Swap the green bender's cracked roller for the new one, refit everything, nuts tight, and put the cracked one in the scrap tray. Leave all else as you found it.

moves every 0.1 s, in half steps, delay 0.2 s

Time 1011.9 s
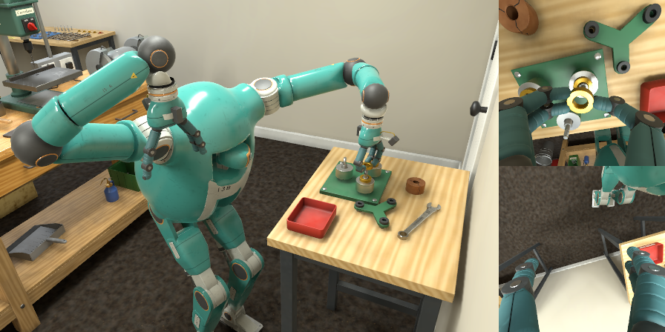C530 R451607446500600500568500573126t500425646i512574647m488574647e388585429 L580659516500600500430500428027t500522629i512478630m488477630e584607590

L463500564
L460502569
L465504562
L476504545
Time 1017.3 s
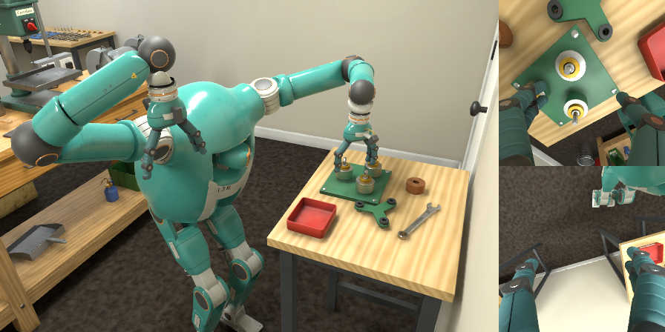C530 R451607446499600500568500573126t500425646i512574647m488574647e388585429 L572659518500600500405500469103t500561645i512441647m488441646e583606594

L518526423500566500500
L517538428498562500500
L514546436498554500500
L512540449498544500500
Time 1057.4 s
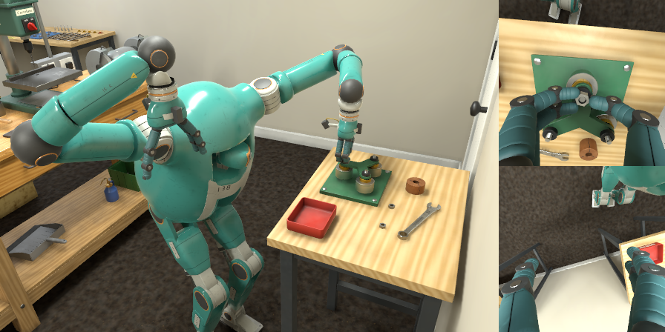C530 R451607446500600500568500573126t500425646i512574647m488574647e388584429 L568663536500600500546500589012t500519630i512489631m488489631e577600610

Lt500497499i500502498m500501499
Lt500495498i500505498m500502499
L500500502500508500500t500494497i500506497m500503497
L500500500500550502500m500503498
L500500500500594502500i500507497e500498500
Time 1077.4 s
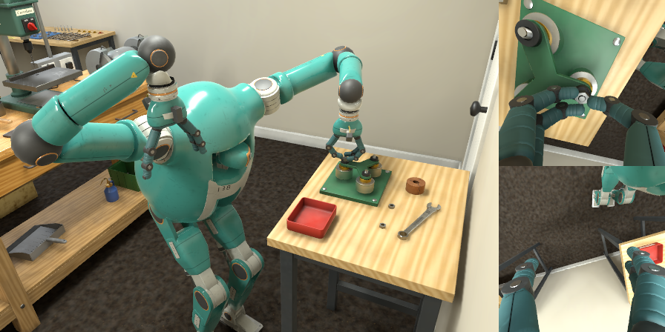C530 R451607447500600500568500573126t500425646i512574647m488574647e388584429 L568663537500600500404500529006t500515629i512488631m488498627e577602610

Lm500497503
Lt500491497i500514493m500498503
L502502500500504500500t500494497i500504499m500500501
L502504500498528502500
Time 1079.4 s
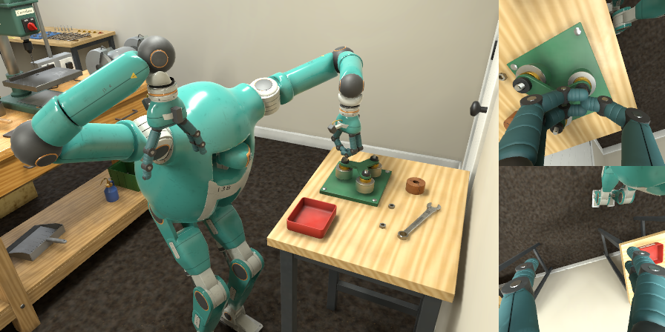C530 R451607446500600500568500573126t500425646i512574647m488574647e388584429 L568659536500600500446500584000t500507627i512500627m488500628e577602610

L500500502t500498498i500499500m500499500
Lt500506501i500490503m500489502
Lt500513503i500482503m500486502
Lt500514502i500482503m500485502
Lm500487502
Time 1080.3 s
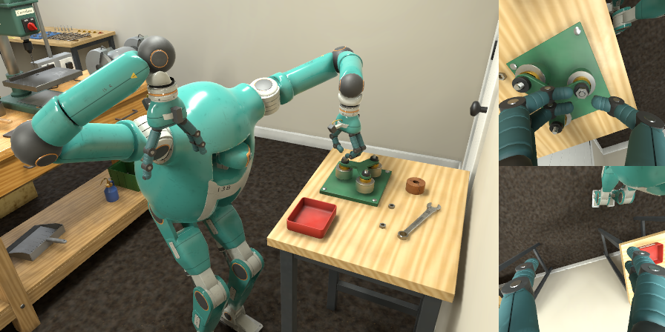C530 R451607446500600500568500573126t500425646i512574647m488574647e388584429 L568659536500600500446500584024t500521629i512480631m488481631e577602610

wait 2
L502488498500498500500t500501500i500499500m500499500
L503476495500494500500
L508480488500484500500
L514490479500470500500
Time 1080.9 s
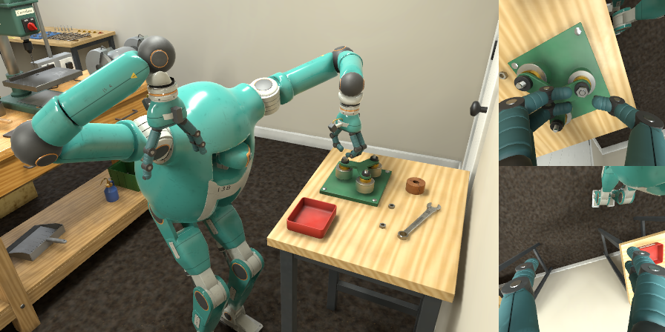C530 R451607446500600500568500573126t500425646i512574647m488574647e388585429 L568657536500600500445500583026t500522629i512479631m488479631e577602610

L524500465500452500500
L530506455500436500500
L535508450502428498500
L537508448502426498500
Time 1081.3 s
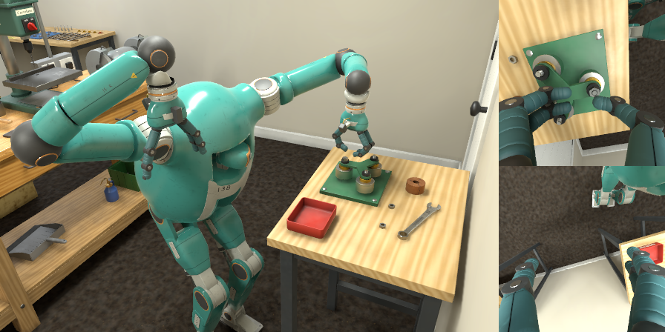C530 R451607446500600500568500573126t500425646i512574647m488574647e388584429 L572656530500600500424500565027t500523629i512479631m488479631e579603606

L537508448500424498500e513508451
L535510448500424498500e511502451
L537514448500424498500
L535520448500424498500
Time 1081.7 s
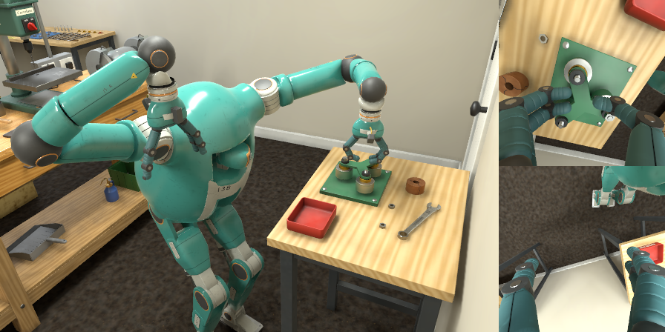C530 R451607446499600500568500573126t500425646i512574647m488574647e388585429 L580657519500600500401500514027t500523629i512479631m488479631e583606594

L533534451500428498500
L534544453500432498500
L532554455500434498500
L530556457500438498500
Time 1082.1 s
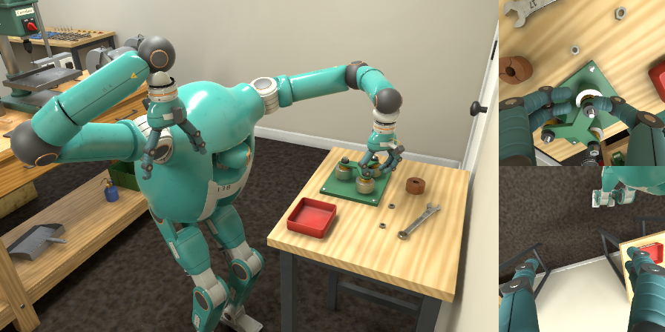C530 R451607446500600500568500573126t500425646i512574647m488574647e388584429 L588663507500600500409500460027t500523629i512479631m488479631e585608584

L527552462500444498500
L522546467500452498500
L514538479500466498500e499512476
L508528488500482498500
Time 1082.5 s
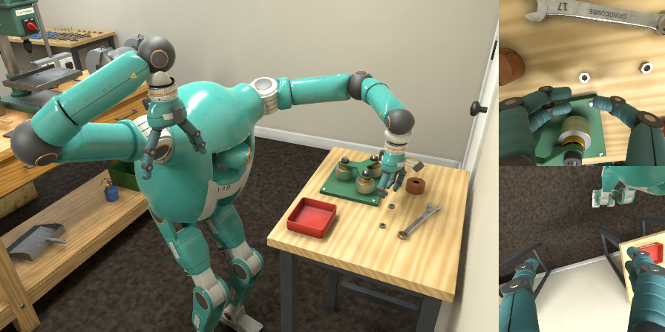C530 R451607446500600500568500573126t500425646i512574647m488574647e388584429 L594674498500600500435500424027t500523629i512479631m488479631e586614574

L503514495
L502506500500498500500
hold
hold
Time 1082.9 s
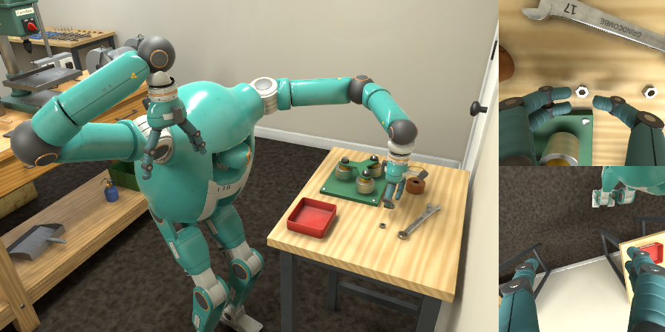C530 R451607446500600500568500573126t500425646i512574647m488574647e388584429 L595680496500600500445500416027t500523629i512479631m488479631e586617570

L502510498500504500500
L504522497
L504524497500504500500
L502518500
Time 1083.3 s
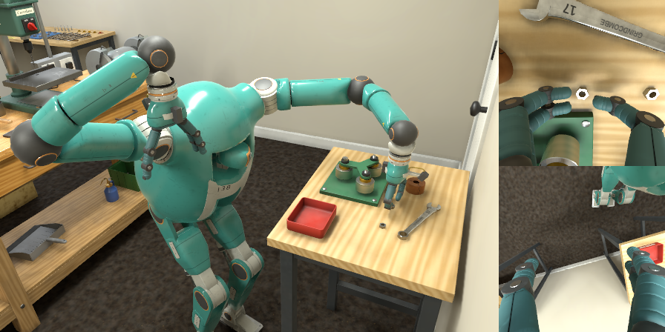C530 R451607446500600500568500573126t500425646i512574647m488574647e388584429 L596681496500600500444500417027t500523629i512479631m488479631e586617570

L500510500
hold
hold
L500502500
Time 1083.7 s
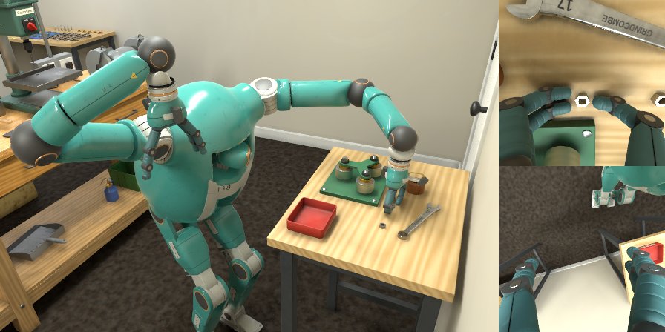C530 R451607446500600500568500573126t500425646i512574647m488574647e388584429 L596684496500600500443500418027t500523629i512479631m488479631e586619570

hold
L498502500
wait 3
Lt500495500i500505500m500505500
hold
Lt500495500m500505500
Li500505500m500505500
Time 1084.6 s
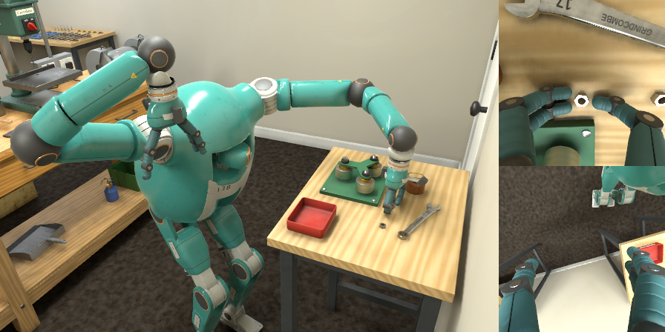C530 R451607446500600500568500573126t500425646i512574647m488574647e388584429 L596685496500600500443500418023t500521629i512481630m488481631e586619570

Lt500498500i500505500m500505500
Lt500498500m500505500
Lt500497500i500505500m500505500
Lt500501500i500505500m500501500
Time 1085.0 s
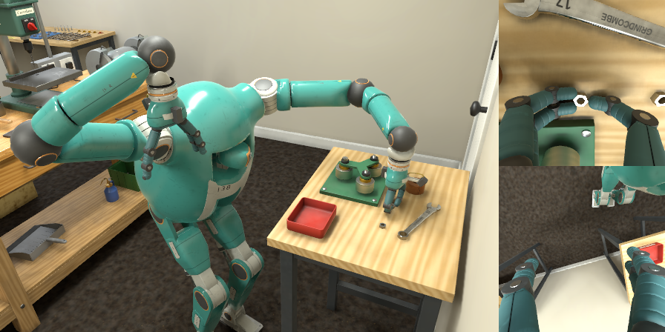C530 R451607446500600500568500573126t500425646i512574647m488574647e388584429 L596685496500600500443500418013t500517629i512486630m488487631e586619570

Lt500501500i500499500
Lt500498499i500501499m500502499
Lt500494497i500502498m500504498
Lt500493497i500504498m500505497
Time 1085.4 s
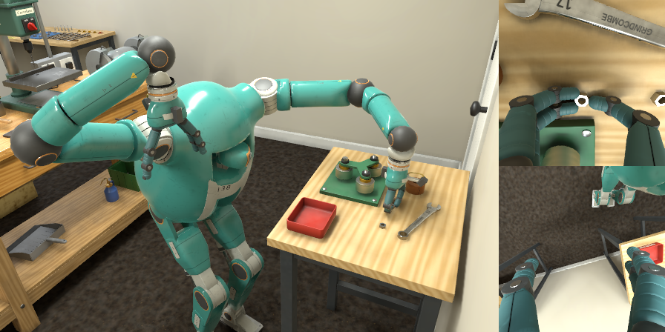C530 R451607446500600500568500573126t500425646i512574647m488574647e388584429 L596684496500600500443500418012t500518629i512488630m488488631e586619570

hold
Lt500494498i500505498m500506498
hold
hold
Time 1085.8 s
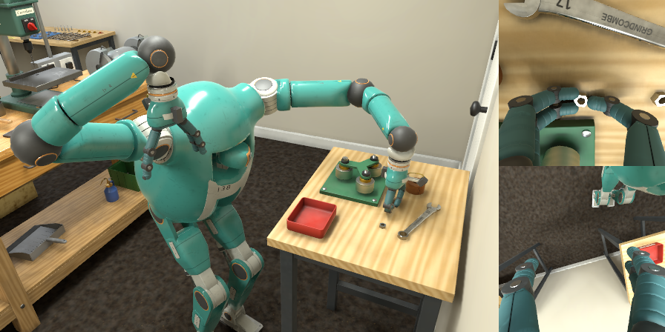C530 R451607446500600500568500573126t500425646i512574647m488574647e388584429 L596685496500600500443500418010t500516628i512488630m488488630e586619570

L500490500
L500476502500496500500
L501468506500486500500
L498470511500474500500
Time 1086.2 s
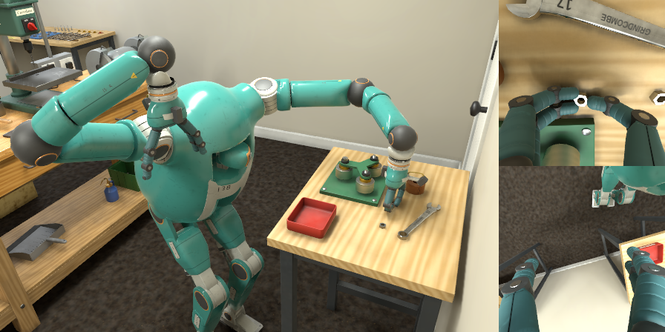C530 R451607446499600500568500573126t500425646i512574647m488574647e388584429 L596683496500600500443500418010t500515629i512488631m488488631e586619570

L498468519500454500500
L499464527500434500500
L498458531500422500500
L496454533502418500500
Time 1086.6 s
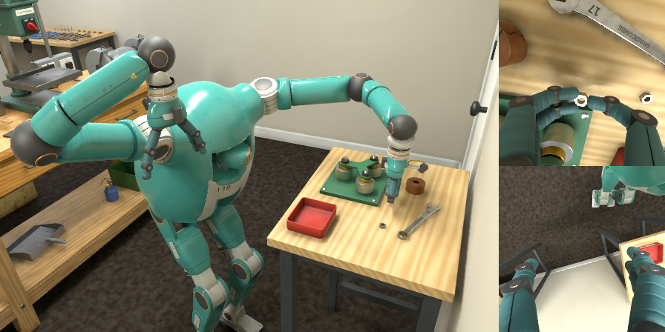C530 R451607446500600500568500573126t500425646i512574647m488574647e388584429 L596676499500600500467500405010t500515629i512488631m488489631e586615572

L496454533502416500500
L496454533502416498500e496470531
L497462535500412498500e494468534
L497472537500410500500
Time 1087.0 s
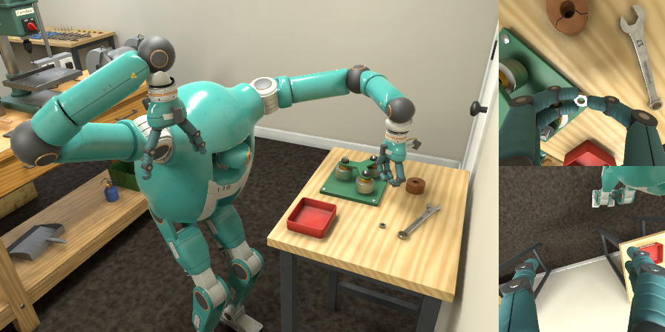C530 R451607446500600500568500573126t500425646i512574647m488574647e388584429 L595666506500600500528500404010t500515629i512488631m488489631e586611580

L497482537500408500500m500506496
L495492538502406500500
L495496538502406500500
L497496537502406500500
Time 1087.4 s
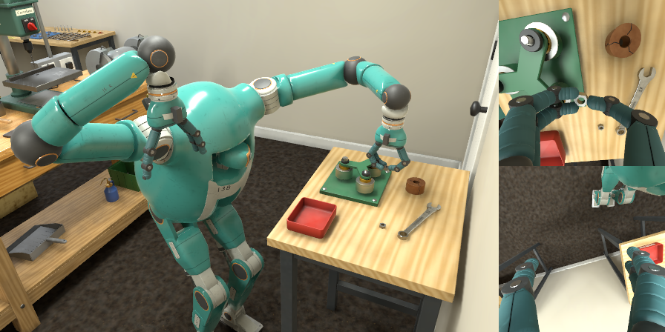C530 R451607446500600500568500573126t500425646i512574647m488574647e388585429 L594661514500600499582499443010t500515629i512488631m488489631e584605588

L497496537502406500500
L497496537500406500500
L497496537500406500500
L495494538502406500500e486484535
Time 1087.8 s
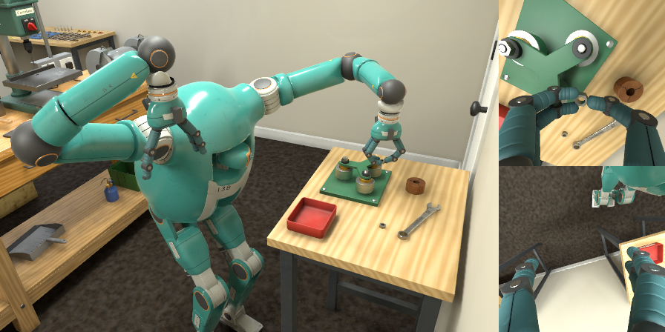C530 R451607446500600500568500573126t500425646i512574647m488574647e388585429 L593660522500600500599500510010t500515629i512488631m488489631e583604595

L495494538502406500500
L497496537502406500500
L497498535502410500500
L498496531500418500500
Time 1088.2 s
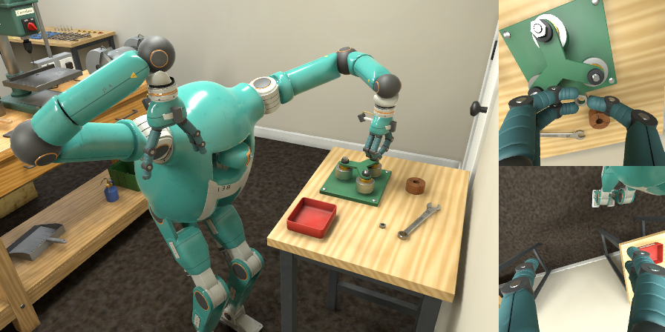C530 R451607446500600500568500573126t500425646i512574647m488574647e388584429 L593659531500600500569500572010t500515629i512488631m488489631e580601604

L497496525500438500500
L499498518500458500500
L500506508502478500500
L500510502502492500500
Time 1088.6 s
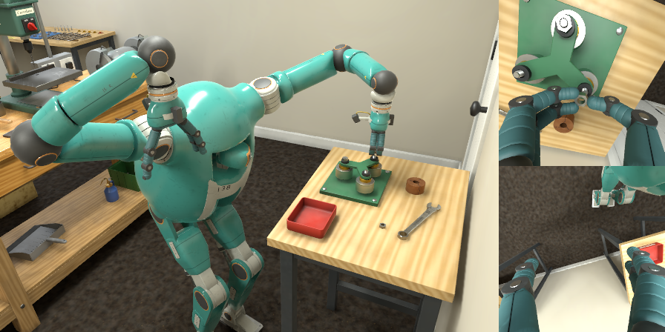C530 R451607446500600500568500573126t500425646i512574647m488574647e388584429 L592658537500600500522500597010t500515629i512488631m488489631e577600610

L500508500500498500500
hold
hold
hold
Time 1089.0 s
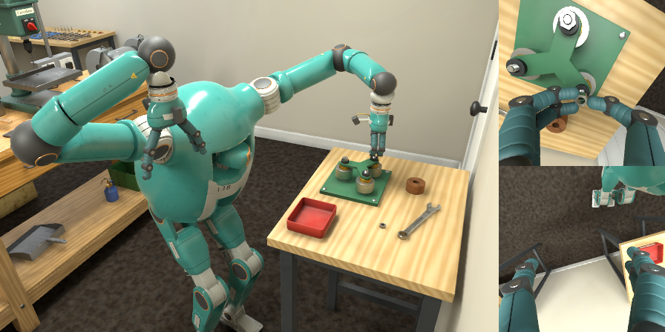C530 R451607446500600500568500573126t500425646i512574647m488574647e388584429 L592660538500600500515500599010t500515629i512488631m488489631e576600611

L502508500
L502514500
L500514500
L500510500500508500500
L500506500500550500500
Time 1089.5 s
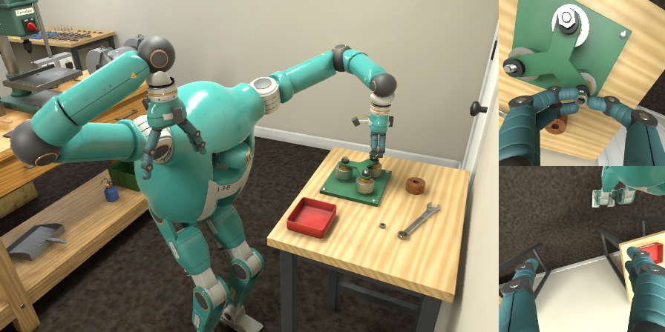C530 R451607446500600500568500573126t500425646i512574647m488574647e388584429 L592661538500600500515500599010t500515629i512488631m488489631e577601611

L502502498498594500500
L502502498498614500500e500498498
L502500498498618500500
L500500498500618500500
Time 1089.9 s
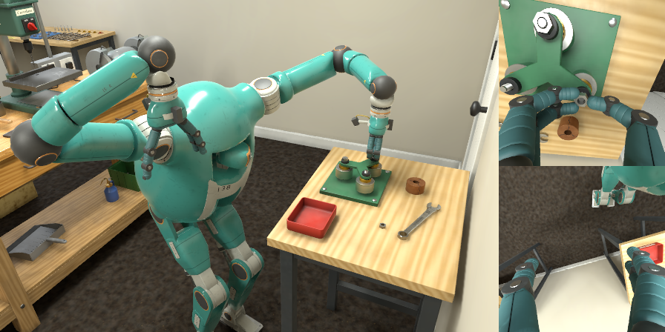C530 R451607446500600500568500573126t500425646i512574647m488574647e388584429 L592663538500600500549500587010t500515629i512489630m488489631e577602611

L502500498500618500500
L502500498500620502500
L500500498498620502500
L500500498498618500500t500495498i500506497e498494500
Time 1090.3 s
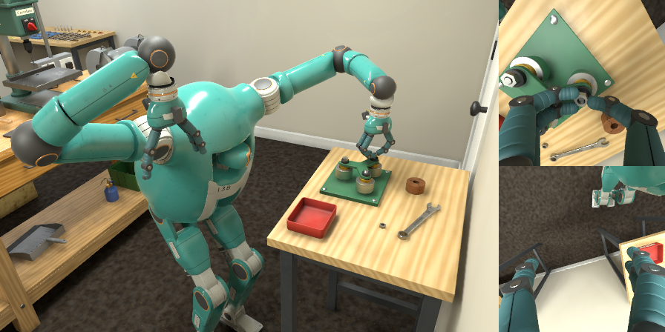C530 R451607446500600500568500573126t500425646i512574647m488574647e388585429 L592663537500600500599500517010t500515629i512488630m488489631e577602611

L500502498498618500500
L500502498500620500500
L502502498500620502500
L500502498498618502500
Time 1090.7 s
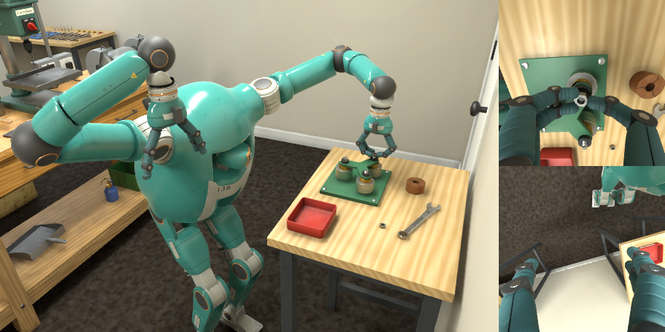C530 R451607446500600500568500573126t500425646i512574647m488574647e388585429 L592663537500600500575500434010t500515629i512488630m488489631e577601611

L500502498498618502500
L500502498498620500500
L500502498498620500500e500500500
L500502498498618502500
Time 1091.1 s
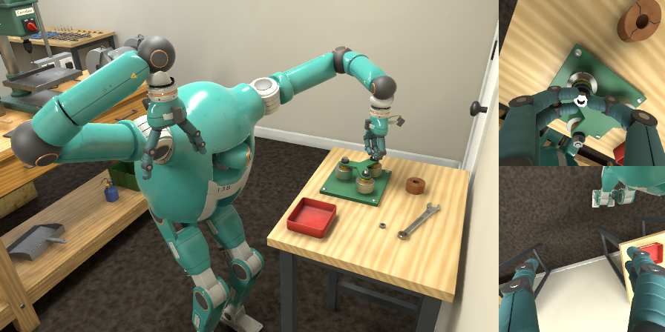C530 R451607446500600500568500573126t500425646i512574647m488574647e388585429 L592663537500600500496500400010t500515629i512488630m488488631e577603611

L500502498500618502500
L500502498498618500500
L500502498498620502500e500500500
L500502498498620502500
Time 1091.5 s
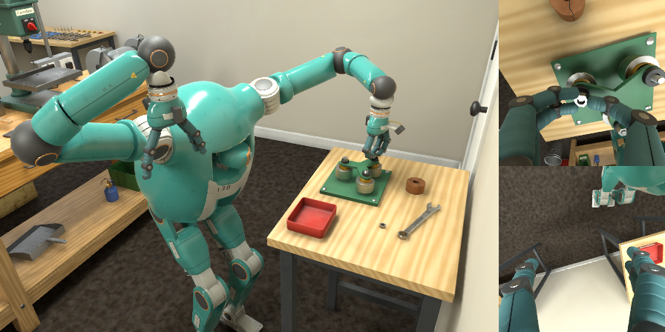C530 R451607446500600500568500573126t500425646i512574647m488574647e388584429 L592663537500600500420500440010t500515629i512489630m488488631e577603611

L500502498498620502500
L500502500498618500500
L500502500500618500500e500500500
L500502500500618502500
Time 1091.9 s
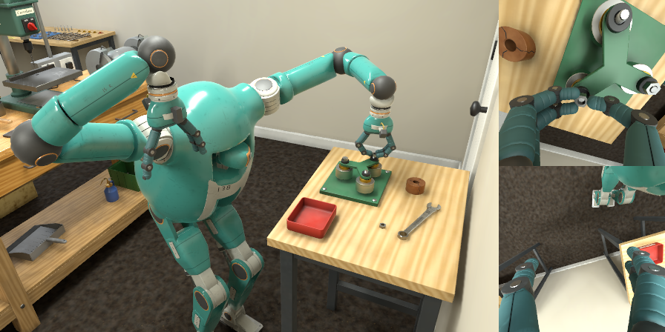C530 R451607446500600500568500573126t500425646i512574647m488574647e388584429 L592663537500600500403500525009t500515629i512489630m488488631e577603611

L500502500500612502500
L500502500500570502500
L500502500500526500500
hold
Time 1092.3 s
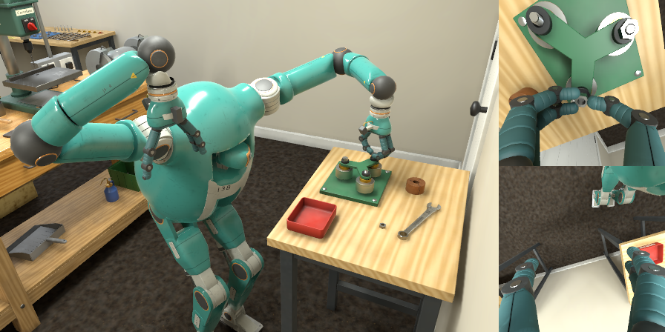C530 R451607446500600500568500573126t500425646i512574647m488574647e388584429 L592663538500600500456500590009t500516629i512489630m488488630e577604611

hold
L500502500500494500500t500496499i500503498m500505497
L500502500500484500500t500499499i500501499m500502499
L500502498500446500500t500501500i500499500m500499500
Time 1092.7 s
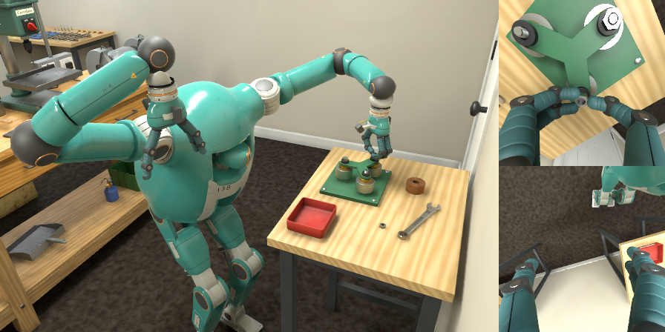C530 R451607446500600500568500573126t500425646i512574647m488574647e388584429 L592663538500600500467500594009t500516629i512489630m488488630e577604611

L500502498502404500500t500502500i500498500m500498500e501494494
L500500498502384500500t500503500i500496500m500497500
L500498498500382498500t500504500i500495500m500496500
L500500500500382498500
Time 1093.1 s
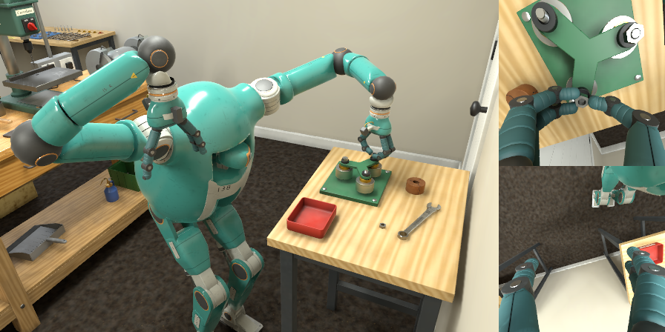C530 R451607446499600500568500573126t500425646i512574647m488574647e388584429 L592663537500600500433500574012t500517629i512489630m488487631e577603611

L502500500502382500500t500501500i500496501m500496500
L502500500502382500500
L500500500502382498500t500499500
L500500500502382498500e498492500
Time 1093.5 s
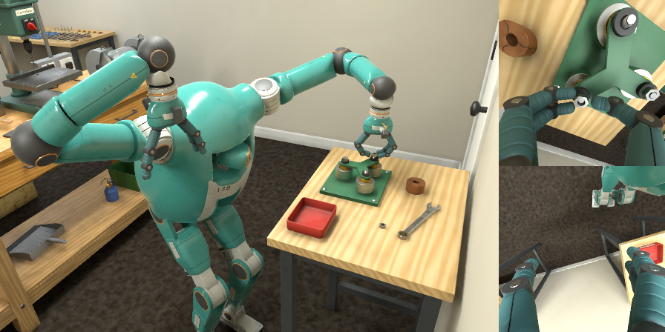C530 R451607446500600500568500573126t500425646i512574647m488574647e388585429 L592663537500600500400500495020t500521629i512484630m488483631e577603611

L500500500500382498500i500499500
L502498500500380498500
L500500502502380500500
L500500500502382500500
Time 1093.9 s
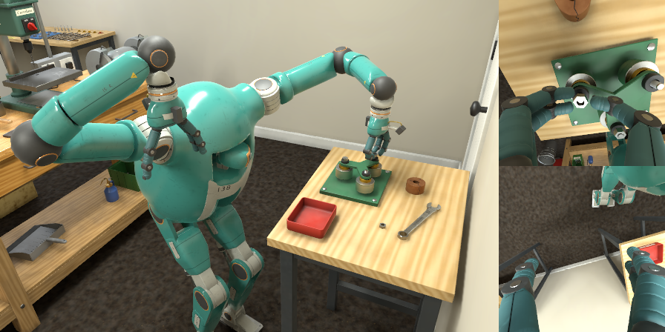C530 R451607446500600500568500573126t500425646i512574647m488574647e388584429 L592663537500600500440500420021t500520629i512482631m488481631e577602611

L500500500502382498500
L500500500502382498500
L500500502500382498500e498492498
L500500500500382500500
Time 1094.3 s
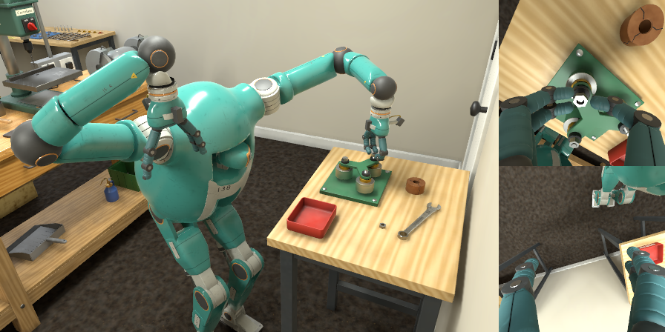C530 R451607446500600500568500573126t500425646i512574647m488574647e388584429 L592663537500600500525500403021t500520629i512482631m488481631e577603611

L500498500500382500500
L500500500502382500500
L500500500502382498500
L500500500502382498500
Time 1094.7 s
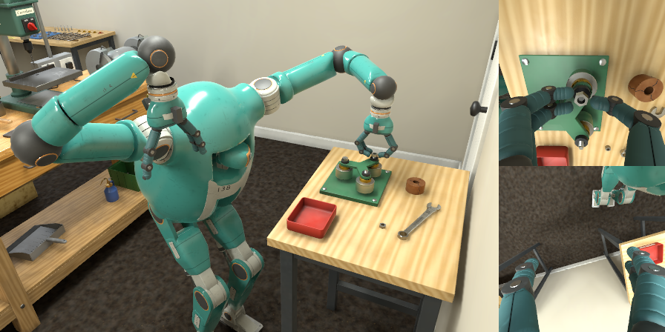C530 R451607446500600500568500573126t500425646i512574647m488574647e388584429 L592663537500600500591500458021t500520629i512482631m488481631e577602611

L500500500502382500500e498492500
L500500500500382500500
L500500500500380498500
L498500500502380500500
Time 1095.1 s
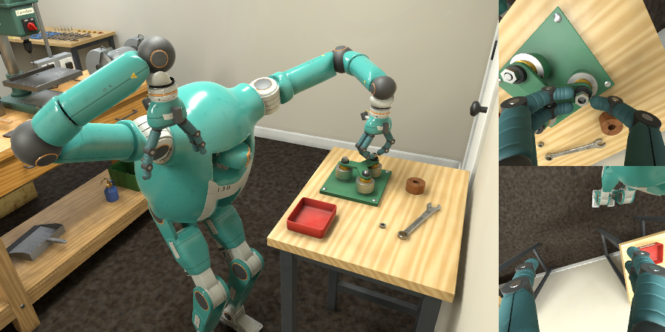C530 R451607446500600500568500573126t500425646i512574647m488574647e388585429 L592663537500600500590500543021t500520629i512482631m488481631e577601611

L498500500502390500500
L500500500500432500500
L500500500500476500500
hold
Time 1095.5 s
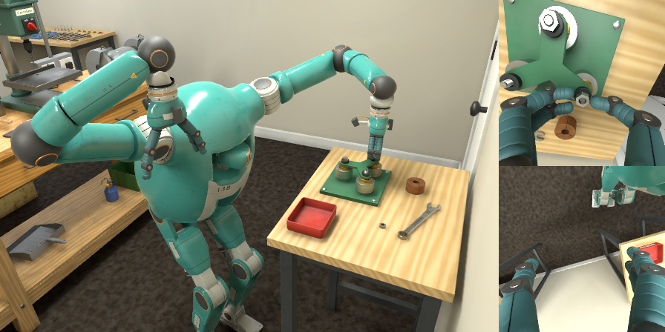C530 R451607446500600500568500573126t500425646i512574647m488574647e388585429 L592663537500600500525500597021t500520629i512482631m488481631e577601611

L500500500500500500500
Lt500496500i500504500m500504500
Lt500495500i500505500m500505500
Li500505500m500505500
